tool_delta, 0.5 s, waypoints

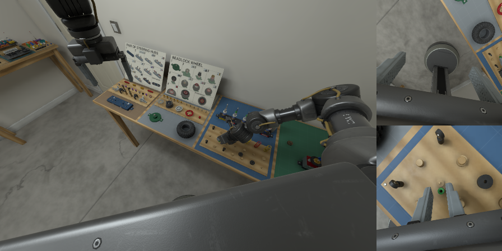R 202 680 388, -22 90 38, 88 0 48, 23. L -264 263 384, 0 100 0, 98 0 20, 110. Base. Camera 723, 0 81 58, 100 0 0

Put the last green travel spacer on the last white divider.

R490500522500500500500 L501500500 B500500500
